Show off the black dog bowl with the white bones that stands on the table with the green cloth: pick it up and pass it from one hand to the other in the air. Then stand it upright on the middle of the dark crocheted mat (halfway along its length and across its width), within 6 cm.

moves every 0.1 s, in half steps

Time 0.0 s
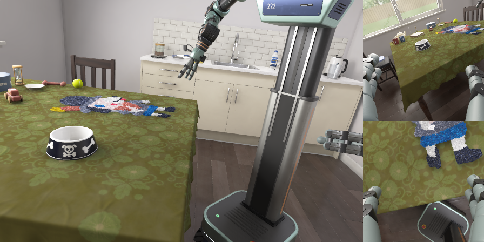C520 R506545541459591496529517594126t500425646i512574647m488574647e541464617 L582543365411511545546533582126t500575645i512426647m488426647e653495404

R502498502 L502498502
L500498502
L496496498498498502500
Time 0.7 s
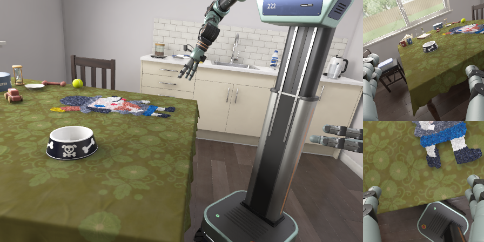C520 R506545541459591496529517594126t500425646i512574647m488574647e541464617 L576540362408507538537540584126t500575645i512426647m488426647e651496405

L451472474490478519500
L445466471490474521500
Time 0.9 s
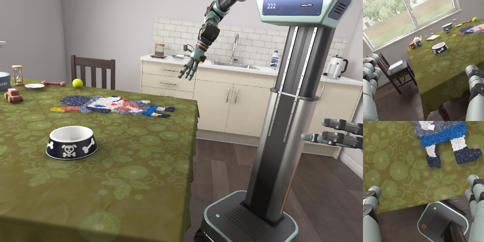C520 R506545541459591496529517594126t500425646i512574647m488574647e541464617 L572538359405503532530544585126t500575645i512426647m488426647e650497406

L445464467490472521500
L442456459490468523500
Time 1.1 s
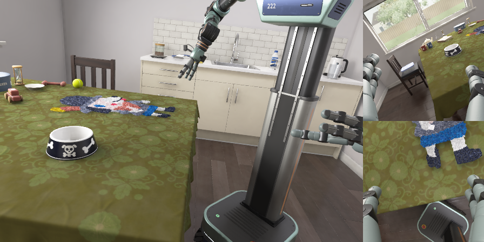C520 R506545541459591496529517594126t500425646i512574647m488574647e541464617 L564533354402494520514550585126t500575645i512426647m488426647e649498407

L442452455492464523500
L445450453494460523500
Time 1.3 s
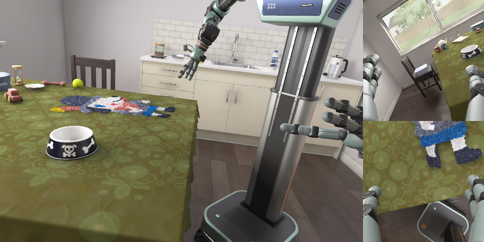C520 R506545541459591496529517594126t500425646i512574647m488574647e541464617 L558528349401487507499553585126t500575645i512426647m488426647e647499408

L447448451498458522500
L453448446502456522500
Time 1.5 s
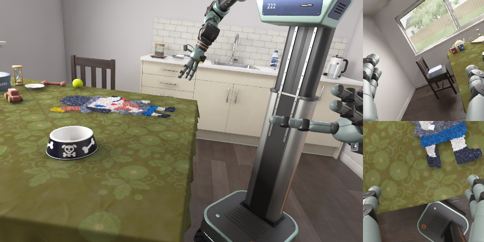C520 R506545541459591496529517594126t500425646i512574647m488574647e541464617 L553524345402480495485553584126t500575645i512426647m488426647e645501411

L459450446506454520500
L465458449512454517500
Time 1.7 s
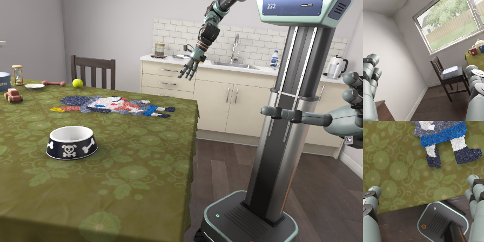C520 R506545541459591496529517594126t500425646i512574647m488574647e541464617 L549518338406473479468549581126t500575645i512426647m488426647e642502413

L469466453517456514500
L472474456523458512500
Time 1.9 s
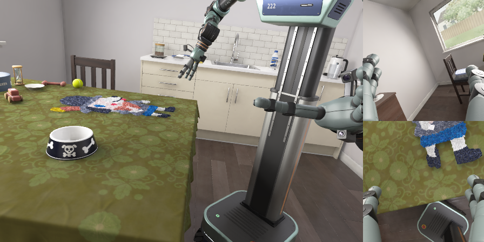C520 R506545541459591496529517594126t500425646i512574647m488574647e541464617 L544514331414470459449540576126t500575645i512426647m488426647e639503415

L475486464529462507500
L472498475534466503500
